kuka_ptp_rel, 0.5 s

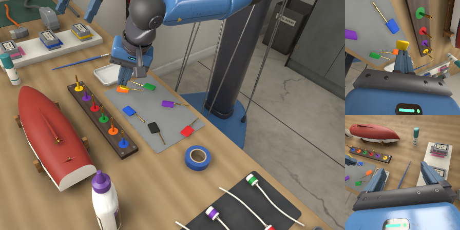R joints 5 0 107 22 -62 152, 590 -183 158, 72 28 -64, 36 -93 0, 94. L joints -7 26 70 17 -87 -124, 612 83 81, 11 -31 -94, 74 -61 29, 2. Torso joints 761. Camera 925 551 523, -53 -46 -71, -72 69 8

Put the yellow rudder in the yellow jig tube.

L: PTP_REL {A1 -13.88, A2 -2.31, A3 3.56, A4 -20.92, A5 21.02, A6 -20.44}
L: GRIP(0.0)
